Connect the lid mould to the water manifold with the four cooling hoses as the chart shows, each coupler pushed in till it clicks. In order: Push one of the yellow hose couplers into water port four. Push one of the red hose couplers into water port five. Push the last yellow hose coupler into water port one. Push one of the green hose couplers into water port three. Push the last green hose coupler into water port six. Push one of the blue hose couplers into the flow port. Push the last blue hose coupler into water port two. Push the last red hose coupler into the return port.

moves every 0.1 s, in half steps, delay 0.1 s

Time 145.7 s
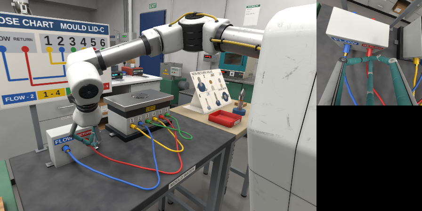C519 R441588396481587545591498542000t500495697i505502699m495508701e529489398

Rt500489501i501502501
Rt500488501i501504501
Rt500488501i500502500
Rt500491501i500501500
hold
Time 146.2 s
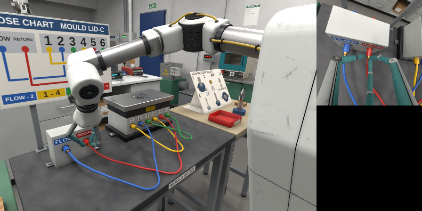C519 R442588396481587545591498542014t500475699i507504700m496506700e530490398

hold
Rt500499500i499500500
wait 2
R500492494t500506500i513508500m481506500
R500482494t500501500i518511500m472510499
R504466488t500493500i522513500m464514499
R512450482t500486500i517510500m466514498
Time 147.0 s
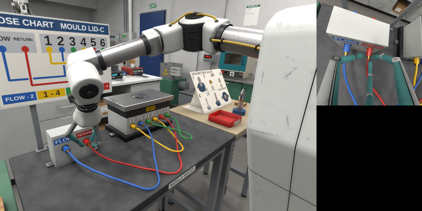C519 R442587395481587545591498542030t500475700i517510700m485511699e530489398

R523434471t500484500i515509500m471514497e514452498
R535424459t500484500i514508500m490507500
R548420443t500488500i510506500m502501502
R559420434m508498503
R559426434
